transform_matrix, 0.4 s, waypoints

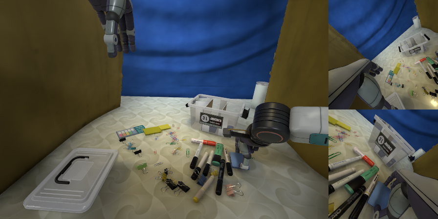R 632 -212 16, -1 0 -100, 98 -18 -1, 29, tips 15 13 115, 16 81 115, 7 32 71, -8 29 65, -17 31 57. L 542 121 363, 0 0 -100, -100 0 0, 93, tips 15 10 122, 21 -103 119, 4 -105 123, -13 -106 119, -28 -102 98. Camera 203 7 375, 91 7 -40, 8 -100 0
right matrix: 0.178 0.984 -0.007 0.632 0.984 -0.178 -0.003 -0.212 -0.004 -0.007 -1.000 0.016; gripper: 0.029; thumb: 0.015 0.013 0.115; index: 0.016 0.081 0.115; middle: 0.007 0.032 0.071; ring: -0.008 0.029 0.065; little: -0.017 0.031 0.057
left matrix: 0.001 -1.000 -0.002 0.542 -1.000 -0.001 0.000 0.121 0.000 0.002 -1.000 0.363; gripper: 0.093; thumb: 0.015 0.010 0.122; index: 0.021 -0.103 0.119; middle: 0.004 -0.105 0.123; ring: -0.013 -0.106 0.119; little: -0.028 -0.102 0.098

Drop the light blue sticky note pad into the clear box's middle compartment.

right matrix: 0.186 0.982 0.003 0.632 0.982 -0.186 -0.003 -0.212 -0.002 0.004 -1.000 0.036; gripper: 0.014; thumb: 0.015 0.019 0.115; index: 0.016 0.075 0.115; ring: -0.008 0.028 0.064
left matrix: 0.001 -1.000 -0.001 0.542 -1.000 -0.001 0.001 0.121 -0.001 0.001 -1.000 0.363
